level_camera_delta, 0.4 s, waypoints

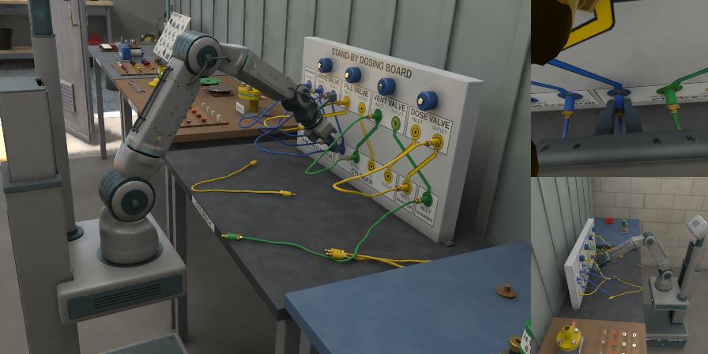R 238 501 1519, 61 74 29, 42 0 -91, 14. Base. Camera 604, 2 37 93, 100 -4 0

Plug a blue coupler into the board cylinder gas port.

R508500504502500498486
